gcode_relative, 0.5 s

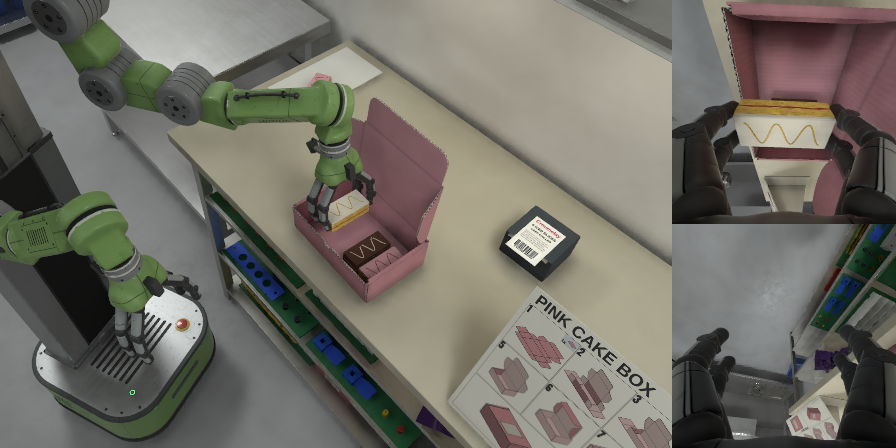R 490 -161 1048, 25 0 -97, 0 100 0, 120, tips 18 -68 147, 18 68 147, -18 68 147, -18 -68 147. L 643 239 1010, 19 -9 -98, 43 90 0, 96, tips 18 56 147, 18 -55 147, -18 -56 147, -18 55 147. Base. Camera 951 -471 1958, -25 56 -79, 90 44 2

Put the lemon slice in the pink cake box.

T1 G91 G1 X1.2 Y0.2 Z-0.6 A0.0 B0.0 C0.0 S120.6
T2 G91 G1 X11.8 Y20.2 Z-73.8 A0.0 B0.0 C0.0 S80.6
